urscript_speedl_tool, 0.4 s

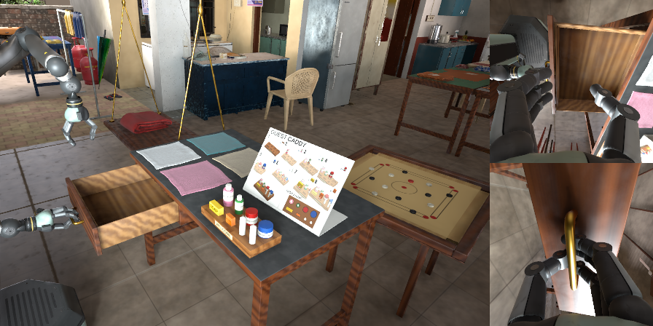R -702 874 1171, 77 16 61, 12 -99 11, 0, tips 0 -2 140, 23 -6 142, 0 9 146, -23 -7 142. L -683 571 1319, 1 100 0, 80 -1 60, 60, tips 0 40 145, 23 -38 147, 0 -38 146, -23 -38 147. Base. Camera 1565, 2 45 89, 100 -4 0

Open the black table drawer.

speedl(in_tool([0.000, 0.000, 0.000, 0.00, 0.00, 0.00]), a=5) # right
rq_move(246) # right
set_thumb([0.000, -0.042, 0.022]) # right
set_index([0.000, 0.008, 0.003]) # right
set_middle([0.000, 0.037, 0.013]) # right
set_ring([0.000, 0.009, 0.004]) # right
speedl(in_tool([0.000, 0.000, 0.000, 0.00, 0.00, 0.00]), a=5) # left
rq_move(132) # left
set_thumb([0.000, 0.000, 0.000]) # left
set_index([0.000, 0.000, 0.000]) # left
set_middle([0.000, 0.000, 0.000]) # left
set_ring([0.000, 0.000, 0.000]) # left
set_base([0.000, 0.000, 0.000])
